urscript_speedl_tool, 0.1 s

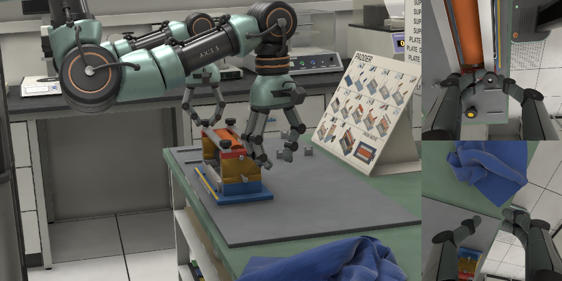R 97 316 1192, 0 100 0, -84 0 -55, 36, tips 0 -27 145, 12 26 147, -12 26 147. L -35 357 1745, 0 100 0, -100 0 -8, 16, tips 0 16 145, 12 -16 146, -12 -17 146. Base. Camera 1332, -1 23 97, 100 5 0

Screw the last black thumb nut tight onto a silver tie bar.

speedl(in_tool([0.000, 0.000, 0.000, 0.00, 0.00, 0.00]), a=5) # right
rq_move(182) # right
set_thumb([0.000, 0.000, 0.000]) # right
set_index([0.000, 0.000, 0.000]) # right
set_middle([0.000, 0.000, 0.000]) # right
speedl(in_tool([-0.011, -0.005, -0.009, 0.00, 0.02, 2.08]), a=5) # left
rq_move(253) # left
set_thumb([0.000, 0.000, 0.000]) # left
set_index([0.000, 0.000, 0.000]) # left
set_middle([0.000, 0.000, 0.000]) # left
set_base([0.000, 0.000, 0.00])
